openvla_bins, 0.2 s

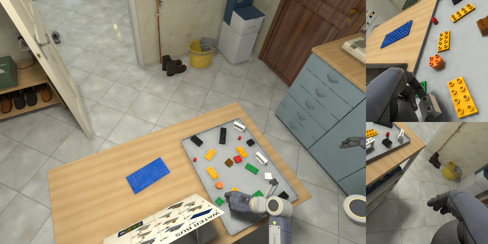R 749 148 914, -3 58 82, -53 -70 47, 96, tips 15 -12 123, 21 106 124, 4 106 125, -13 107 122, -28 104 102. L 229 358 925, -4 58 82, 89 39 -23, 15, tips 18 -25 107, 17 -67 108, 6 -44 66, -10 -40 59, -21 -39 54. Base. Camera 1845, 4 -57 -82

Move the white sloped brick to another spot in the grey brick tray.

128 128 128 128 128 128 255 128 128 128 128 128 128 128 128 128 128 128 128 128 128 128 131 109 141 127 142 151 2 128 128 128 128 128 128 128 128 127 128 128 128 128 127 127 128 128 128
